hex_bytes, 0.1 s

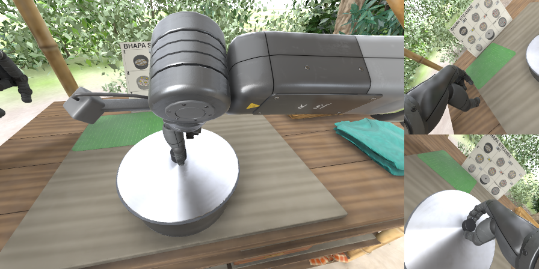R -52 243 241, 0 100 0, -25 0 97, 26, tips 16 24 124, 23 66 126, 6 64 125, -10 43 56, -22 42 51. L -363 138 271, 0 100 0, -6 0 -100, 23, tips 15 -21 125, 15 -74 125, 6 -43 74, -10 -40 66, -21 -39 59. Base. Camera 382, -1 63 78, 100 1 0

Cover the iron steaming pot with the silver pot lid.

800800800800800800BAB8007E380080281C7FF80081B800800800800800800800800800800800800800C2C800800800800800800800800800800800800800800800800800800
